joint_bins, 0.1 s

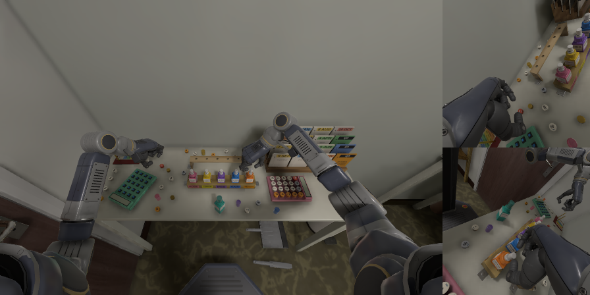R joints 31 57 -61 64 85 -94 -84, 503 -126 121, 0 0 -100, -34 94 0, 15, tips 18 26 106, 17 68 107, 6 44 74, -10 40 66, -21 39 60. L joints 58 40 -52 93 50 -82 -24, 522 278 153, 0 0 -100, -87 49 0, 14, tips 17 -26 106, 17 -68 108, 7 -43 74, -10 -40 65, -22 -39 59. Torso joints 633. Base. Head 0 48. Camera 113 0 693, 67 0 -74, 0 -100 0

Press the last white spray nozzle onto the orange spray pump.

127 129 128 127 128 127 127 39 128 128 128 128 128 128 128 128 128 128 128 128 128 128 128 128 128 128 128 128 128 128 38 128 128 128 128 128 128 128 128 128 128 128 128 128 128 128 128 128 128 128 128 128
